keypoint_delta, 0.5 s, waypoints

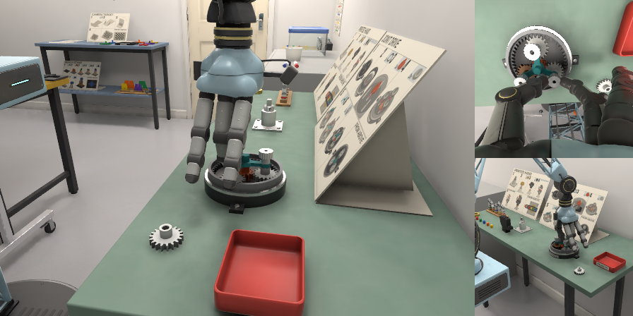R -8 229 550, -1 100 -1, -27 -1 -96, 19, tips 0 -22 175, 30 111 168, 0 20 178, -30 105 172. Camera 313, 0 40 92, 100 -1 0

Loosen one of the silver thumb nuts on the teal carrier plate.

R501499500477500486523501519t500513495i500487507m500478491r500503498
